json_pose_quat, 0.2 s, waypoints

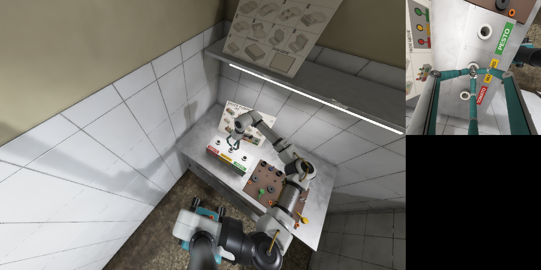R 561 -50 204, 0 -1 -100, -85 52 0, 18, tips 0 -15 199, 13 7 199, -14 8 199. Base. Camera 50 17 1097, 51 17 -85, 31 -95 0
{"arm": {"position": [0.561, -0.050, 0.204], "rotation": [0.003, 0.488, -0.873, 0.001], "gripper": 0.018, "thumb": [0.000, -0.015, 0.199], "index": [0.013, 0.007, 0.199], "middle": [-0.014, 0.008, 0.199]}, "base": [0.000, 0.000, 0.000]}

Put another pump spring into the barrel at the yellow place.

{"arm": {"position": [0.564, -0.046, 0.201], "rotation": [-0.002, 0.488, -0.873, 0.001], "gripper": 0.003, "thumb": [0.000, -0.009, 0.197], "index": [0.004, 0.002, 0.196], "middle": [-0.004, 0.002, 0.195]}}
